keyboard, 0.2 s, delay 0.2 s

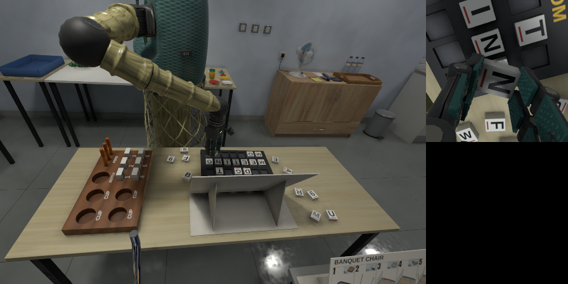R 52 600 749, -1 100 -1, -49 -1 -87, 41. Base. Camera 705, 5 59 80, 100 -9 0

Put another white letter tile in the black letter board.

> d46 f7 w23 q10 x10
